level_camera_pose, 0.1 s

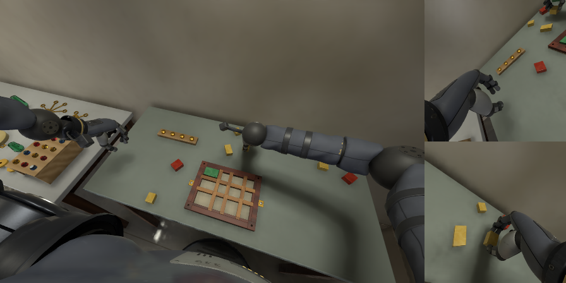R 149 572 416, 0 100 0, 36 0 93, 30, tips 15 23 124, 24 67 125, 7 68 125, -10 41 60, -21 39 54. L -333 471 344, 0 100 0, -44 0 -90, 25, tips 15 -27 125, 24 -67 125, 6 -67 125, -10 -40 66, -21 -39 60. Base. Camera 634, 0 80 60, 100 0 0
R537643354500600500536500593030t500500500i500500500m500500500r500500500l500500500 L417618336500600500456500410025t500500500i500500500m500500500r500500500l500500500 B500500500

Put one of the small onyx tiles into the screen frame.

R537639341500600500534500594015t503528491i498484495m499487495r500501497l500501498 Li500499500
